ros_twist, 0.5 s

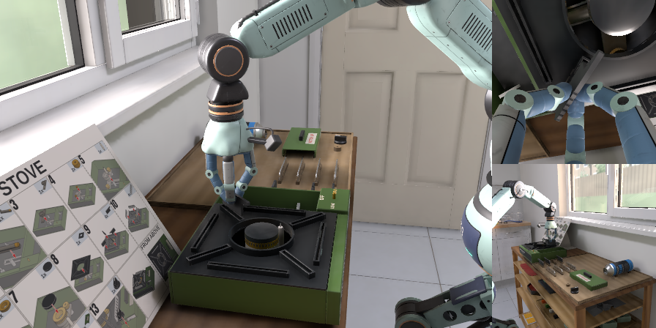R 509 268 119, -1 -1 -100, 73 68 -2, 0, tips 0 -10 146, 6 4 145, -4 5 145. Base. Camera 293 1041 497, 22 -90 -37, -97 -22 -3

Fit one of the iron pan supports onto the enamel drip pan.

twist: {linear: {x: 0.001, y: 0.002, z: -0.018}, angular: {x: 0.00, y: 0.00, z: -0.01}}
gripper: {position: 0.029}
thumb: {thumb_x: 0.000, thumb_y: 0.000, thumb_z: 0.000}
index: {index_x: 0.000, index_y: 0.000, index_z: 0.000}
middle: {middle_x: 0.000, middle_y: 0.000, middle_z: 0.000}
cmd_vel: {linear: {x: 0.000, y: 0.000}, angular: {z: 0.000}}
